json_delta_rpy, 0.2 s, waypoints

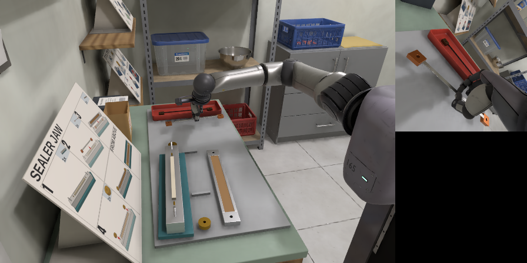R 390 -526 39, 0 0 -100, 2 -100 0, 0, tips 15 31 90, 16 43 91, 5 37 58, -8 35 52. Base. Camera 525 413 544, -13 -85 -51, -99 16 -1

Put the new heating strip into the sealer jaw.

{"arm": {"position": {"x": 0.1, "y": 0.1, "z": 8.6}, "rotation": {"roll": 0.1, "pitch": 0.0, "yaw": -1.8}, "thumb": {"thumb_x": 0.0, "thumb_y": 1.5, "thumb_z": -0.5}, "index": {"index_x": 0.5, "index_y": -3.4, "index_z": -2.1}, "middle": {"middle_x": 0.1, "middle_y": 0.2, "middle_z": -0.3}, "ring": {"ring_x": 0.0, "ring_y": 0.0, "ring_z": 0.1}}}
